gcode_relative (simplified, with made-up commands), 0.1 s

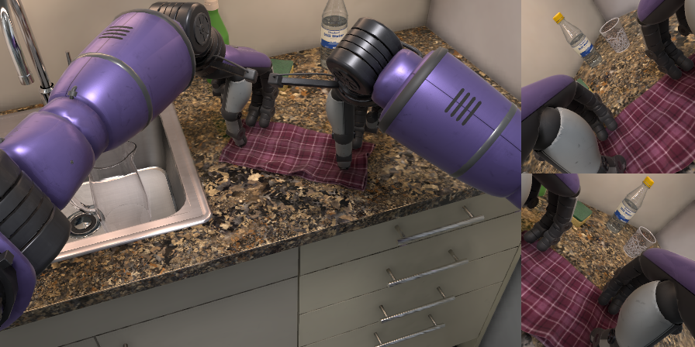R 890 -118 27, 0 0 -100, 89 -46 0, 45, tips 26 46 217, 41 119 219, 11 115 219, -17 71 115, -37 68 103. L 1012 62 27, 0 -1 -100, -76 65 0, 48, tips 26 -45 217, 41 -123 219, 11 -115 219, -17 -71 114, -37 -69 104. Camera 113 202 713, 73 -13 -67, -21 -98 -4

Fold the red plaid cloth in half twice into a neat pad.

T1 G91 G1 X1.2 Y-0.7 Z0.1 A0.0 B0.1 C0.0 S22.3
T1 M100 (thumb) 0.0 4.7 -1.4
T1 M100 (index) -0.1 -2.2 -0.8
T1 M100 (middle) 0.0 -2.1 -0.6
T1 M100 (ring) 0.0 0.0 -1.0
T1 M100 (little) 0.1 0.3 -1.0
T2 G91 G1 X1.1 Y-0.7 Z0.3 A0.0 B0.0 C0.0 S26.1
T2 M100 (thumb) 0.6 -6.5 -1.1
T2 M100 (index) 0.0 3.2 -0.2
T2 M100 (middle) 0.0 2.8 -0.7
T2 M100 (ring) 0.1 -0.1 -1.7
T2 M100 (little) 0.1 -0.3 -1.4
